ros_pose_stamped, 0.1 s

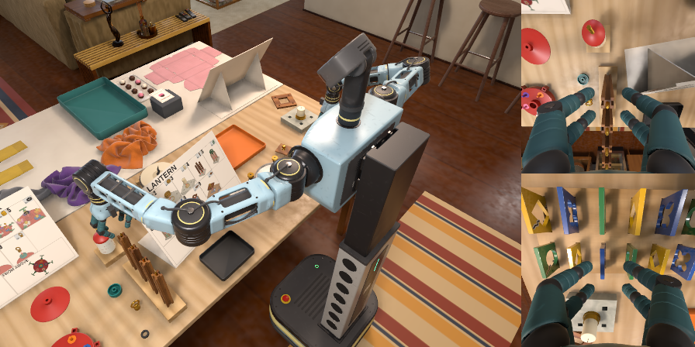R 358 -373 108, 1 0 -100, -3 100 0, 40, tips 19 -28 131, 19 28 131, -19 28 131, -19 -28 131. L 444 601 243, 0 0 -100, -1 -100 0, 36, tips 19 26 131, 19 -26 131, -19 -26 131, -19 26 131. Base. Camera -331 764 1157, 48 -49 -72, -72 -69 -1
right_pose: {position: {x: 0.3582, y: -0.3728, z: 0.1081}, orientation: {x: -0.013, y: 1.000, z: -0.001, w: 0.004}}
right_gripper: {position: 0.0403}
right_thumb: {thumb_x: 0.0186, thumb_y: -0.0283, thumb_z: 0.1309}
right_index: {index_x: 0.0186, index_y: 0.0281, index_z: 0.1307}
right_middle: {middle_x: -0.0186, middle_y: 0.0282, middle_z: 0.1310}
right_ring: {ring_x: -0.0186, ring_y: -0.0281, ring_z: 0.1311}
left_pose: {position: {x: 0.4443, y: 0.6010, z: 0.2435}, orientation: {x: -1.000, y: 0.004, z: -0.001, w: 0.001}}
left_gripper: {position: 0.0358}
left_thumb: {thumb_x: 0.0186, thumb_y: 0.0260, thumb_z: 0.1312}
left_index: {index_x: 0.0186, index_y: -0.0260, index_z: 0.1310}
left_middle: {middle_x: -0.0186, middle_y: -0.0260, middle_z: 0.1310}
left_ring: {ring_x: -0.0186, ring_y: 0.0260, ring_z: 0.1310}
base: {forward: 0.0000, left: 0.0000, turn_left: 0.000}

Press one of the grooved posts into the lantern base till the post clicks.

right_pose: {position: {x: 0.3583, y: -0.3726, z: 0.1081}, orientation: {x: -0.012, y: 1.000, z: -0.001, w: 0.003}}
right_gripper: {position: 0.0402}
right_thumb: {thumb_x: 0.0188, thumb_y: -0.0283, thumb_z: 0.1309}
right_index: {index_x: 0.0186, index_y: 0.0287, index_z: 0.1307}
right_middle: {middle_x: -0.0186, middle_y: 0.0285, middle_z: 0.1312}
right_ring: {ring_x: -0.0186, ring_y: -0.0287, ring_z: 0.1314}
left_pose: {position: {x: 0.4443, y: 0.6000, z: 0.2278}, orientation: {x: -1.000, y: 0.004, z: 0.000, w: 0.001}}
left_thumb: {thumb_x: 0.0186, thumb_y: 0.0262, thumb_z: 0.1312}
left_index: {index_x: 0.0186, index_y: -0.0257, index_z: 0.1312}
left_middle: {middle_x: -0.0186, middle_y: -0.0257, middle_z: 0.1312}
left_ring: {ring_x: -0.0186, ring_y: 0.0257, ring_z: 0.1312}
base: {forward: 0.0001, left: -0.0001, turn_left: 0.000}
